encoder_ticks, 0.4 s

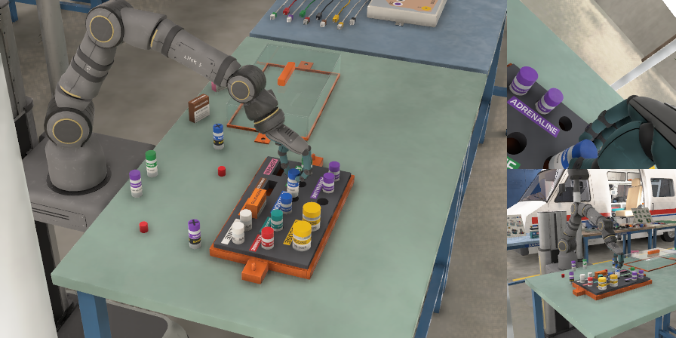R joints -25 20 -27 92 4 33 9, 583 10 97, 0 0 -100, 98 -17 0, 16, tips 14 24 104, 18 53 106, 3 53 105. Torso joints 465. Camera 1003 -1361 1120, -29 77 -58, 94 34 -1
1768,2279,1736,3098,2093,2427,2151,16,14,24,104,18,53,106,3,53,105,465

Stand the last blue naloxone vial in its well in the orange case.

1763,2267,1736,3142,2091,2370,2156,1,16,43,98,17,38,100,3,47,103,465
